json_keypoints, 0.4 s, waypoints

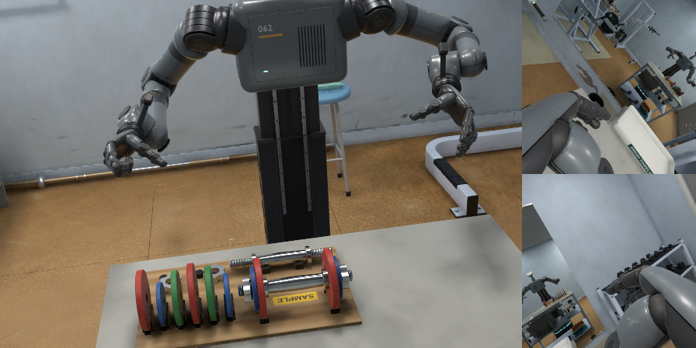R 447 -400 1164, 82 49 -30, 56 -80 23, 71, tips 17 -13 122, 29 105 124, 6 44 75, -13 40 67. L 486 257 1179, 60 -76 -25, -69 -65 32, 96, tips 17 13 122, 29 -106 123, 6 -107 125, -18 -107 121. Base. Camera 1742 -212 1775, -89 5 -46, 11 99 -9
{"right": {"points": [349.0, -458.2, 1200.0, 421.7, -363.3, 1153.4, 472.6, -435.8, 1173.9], "thumb": [16.8, -13.0, 121.8], "index": [29.0, 104.9, 123.5], "middle": [5.6, 43.9, 75.3], "ring": [-13.1, 40.3, 66.8]}, "left": {"points": [413.5, 348.1, 1208.8, 445.7, 219.3, 1197.8, 525.7, 294.6, 1160.8], "thumb": [16.9, 12.6, 122.0], "index": [29.1, -106.0, 123.5], "middle": [5.6, -106.9, 124.6], "ring": [-18.0, -107.0, 121.0]}, "base": [0.0, 0.0, 0.000]}

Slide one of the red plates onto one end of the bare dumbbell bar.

{"right": {"points": [349.8, -458.9, 1200.3, 422.6, -364.0, 1153.8, 473.4, -436.4, 1174.2], "thumb": [16.8, -12.7, 121.9], "index": [29.1, 105.9, 123.5], "middle": [5.6, 43.6, 76.2], "ring": [-12.9, 40.0, 66.4]}, "left": {"points": [430.0, 294.0, 1189.0, 459.6, 183.7, 1257.7, 541.3, 220.8, 1184.2]}, "base": [-0.1, 0.0, 0.000]}
